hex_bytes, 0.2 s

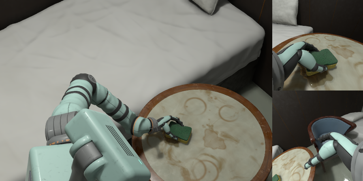R 232 1144 486, 12 54 83, 99 1 -15, 81, tips 13 -10 103, 18 89 104, 3 90 105. L 139 1428 883, 72 63 -29, -38 0 -92, 50, tips 13 -8 105, 18 -71 106, 4 -70 106. Camera 1982, -2 79 61, 100 2 0

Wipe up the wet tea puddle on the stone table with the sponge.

8008008008008008000008008008008008008008008008007F9963809800800800910800800800800800800800800800
